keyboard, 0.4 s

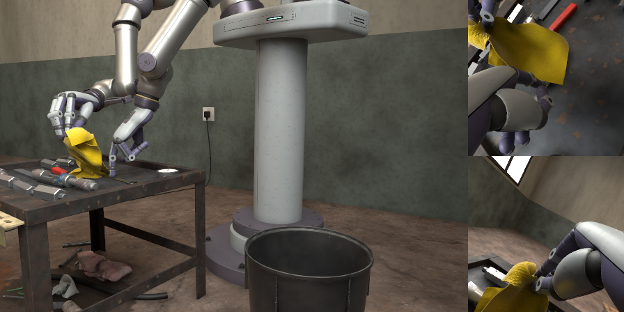R -401 85 896, -3 79 -61, -31 -59 -74, 0, tips 19 42 139, 23 57 139, 5 57 140, -12 48 131. L -247 175 964, 25 95 20, 86 -32 41, 0, tips 36 -86 104, 29 -125 133, 5 -28 83, -11 -25 77. Camera 211, 0 15 99, 100 0 0

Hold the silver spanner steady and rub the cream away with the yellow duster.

R> a6 f1 s9 L> index 0 1 0
